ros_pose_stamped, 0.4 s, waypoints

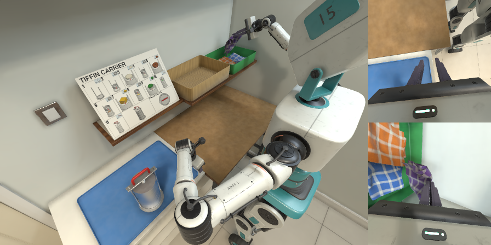R 722 -537 506, 88 -10 -46, 46 -5 89, 3. L 352 279 115, 0 -31 -95, -100 0 0, 38. Base. Camera 30 641 900, 54 -49 -69, -70 -71 -5
right_pose: {position: {x: 0.7216, y: -0.5374, z: 0.5056}, orientation: {x: 0.638, y: 0.570, z: 0.343, w: 0.388}}
right_gripper: {position: 0.0030}
left_pose: {position: {x: 0.3519, y: 0.2791, z: 0.1152}, orientation: {x: 0.699, y: -0.697, z: 0.111, w: 0.111}}
left_gripper: {position: 0.0380}
base: {forward: 0.0000, left: 0.0000, turn_left: 0.000}

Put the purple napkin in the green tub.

right_pose: {position: {x: 0.7609, y: -0.5455, z: 0.4872}, orientation: {x: 0.632, y: 0.558, z: 0.356, w: 0.402}}
right_gripper: {position: 0.0035}
left_pose: {position: {x: 0.3518, y: 0.2792, z: 0.1149}, orientation: {x: 0.699, y: -0.697, z: 0.111, w: 0.112}}
